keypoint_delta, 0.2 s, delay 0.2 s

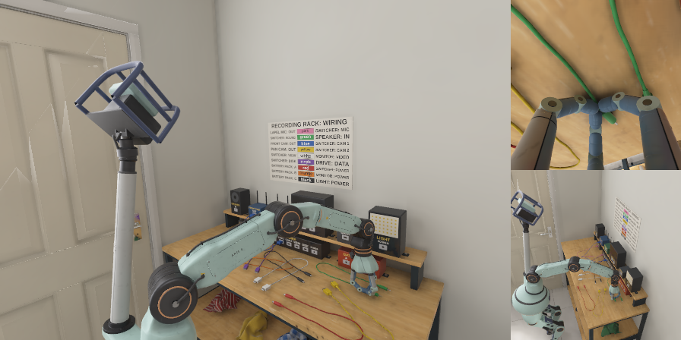R 394 628 889, 6 99 -13, 93 -11 -36, 1, tips 0 -4 132, 11 7 132, -8 4 131. Base. Camera 628, -1 15 99, 100 5 0

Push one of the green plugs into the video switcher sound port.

R500465500504499499496500502t500505497i493495495m506497496 B500500500
